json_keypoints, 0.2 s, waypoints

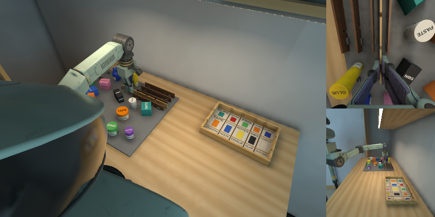R 799 254 43, 0 0 -100, -98 20 0, 3. Base. Camera 143 -173 677, 65 25 -71, 35 -94 0
{"arm": {"points": [799.4, 254.5, 163.1, 810.6, 252.1, 43.1, 787.9, 256.6, 43.1]}, "base": [0.0, 0.0, 0.000]}

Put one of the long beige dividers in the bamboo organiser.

{"arm": {"points": [799.3, 254.6, 200.1, 809.1, 252.4, 80.1, 789.5, 256.3, 80.1]}, "base": [-0.1, 0.0, 0.000]}
